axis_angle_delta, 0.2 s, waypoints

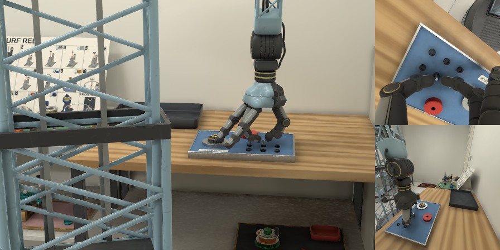R 377 -524 37, 0 0 -100, -18 98 0, 13, tips 0 -19 157, 30 123 159, 0 17 160, -30 124 157. Camera -1277 19 580, 94 -18 -28, -19 -98 -1

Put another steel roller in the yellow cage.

position: 0.0 0.0 0.0; rotation: -0.89 -0.44 0.14 0.1; gripper: 1.2; thumb: 0.0 0.2 0.1; index: 0.0 0.3 -0.2; middle: 0.0 -0.2 0.0; ring: 0.0 0.1 0.0
